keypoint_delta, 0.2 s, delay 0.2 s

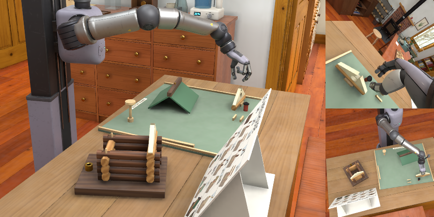R 312 510 1568, -1 100 0, 92 1 -40, 23, tips 13 21 104, 20 58 105, 5 57 105, -9 34 55. Base. Camera 643, 1 38 92, 100 -2 0

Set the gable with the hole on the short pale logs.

R499543502507501498498500500t500500500i500499500m500500500r500500500 B500500500
